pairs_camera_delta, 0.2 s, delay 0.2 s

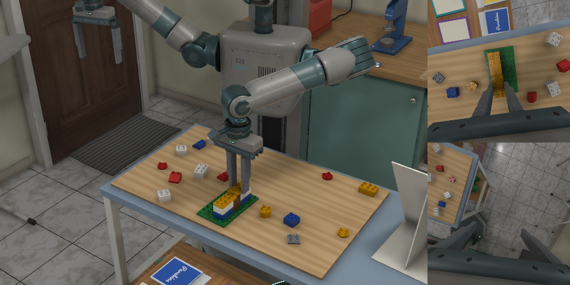R -369 -280 1910, 3 85 52, -91 -18 36, 128. L 69 118 1612, 4 85 52, -78 -30 55, 31. Base. Camera 1009, -3 -85 -52

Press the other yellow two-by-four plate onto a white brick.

R: position x=+0 y=+0 z=+0 rotation rx=+0.1 ry=+0.0 rz=+0.0 | L: position x=+1 y=+3 z=-2 rotation rx=+0.0 ry=-0.1 rz=+0.0 grip=-9 | base forward=+0 left=+0 turn_left=+0.0
